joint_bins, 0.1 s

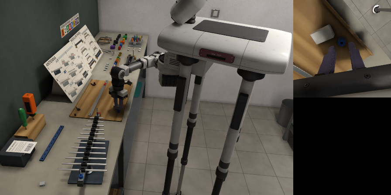R joints 61 81 -94 143 82 -94 0, 530 59 57, 0 1 -100, -99 13 0, 28. Torso joints 684. Base. Camera -182 1115 917, 38 -76 -53, -88 -47 4

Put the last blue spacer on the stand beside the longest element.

128 128 128 128 128 128 128 65 128 128 128 128
